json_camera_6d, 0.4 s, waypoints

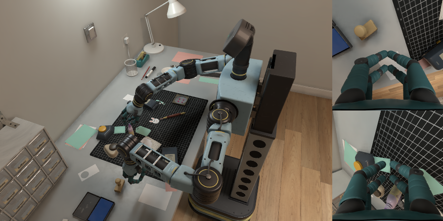R -210 56 1293, -47 67 58, 88 28 39, 7, tips 18 -11 131, 19 12 131, -19 12 132, -19 -11 131. L -128 285 1010, 4 71 70, 74 -49 46, 0, tips 18 6 130, 19 -7 131, -19 -6 130, -19 7 130. Camera 1740, -4 -72 -70
{"right": {"position": [-0.210, 0.056, 1.293], "rotation": [-0.100, -0.692, 0.715, 0.878, 0.276, 0.390], "gripper": 0.007, "thumb": [0.018, -0.011, 0.131], "index": [0.019, 0.012, 0.131], "middle": [-0.019, 0.012, 0.132], "ring": [-0.019, -0.011, 0.131]}, "left": {"position": [-0.128, 0.285, 1.010], "rotation": [-0.670, -0.502, 0.547, 0.741, -0.493, 0.455], "gripper": 0.000, "thumb": [0.018, 0.006, 0.130], "index": [0.019, -0.007, 0.131], "middle": [-0.019, -0.006, 0.130], "ring": [-0.019, 0.007, 0.130]}}

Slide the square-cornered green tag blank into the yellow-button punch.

{"right": {"position": [-0.169, -0.050, 1.276], "rotation": [-0.100, -0.692, 0.715, 0.883, 0.270, 0.385], "gripper": 0.006, "thumb": [0.018, -0.010, 0.131], "index": [0.019, 0.011, 0.131], "middle": [-0.019, 0.012, 0.131], "ring": [-0.019, -0.011, 0.131]}, "left": {"position": [-0.128, 0.285, 1.010], "rotation": [-0.670, -0.501, 0.548, 0.741, -0.493, 0.456], "gripper": 0.000, "thumb": [0.018, 0.004, 0.129], "index": [0.019, -0.004, 0.129], "middle": [-0.019, -0.002, 0.129], "ring": [-0.019, 0.004, 0.129]}}
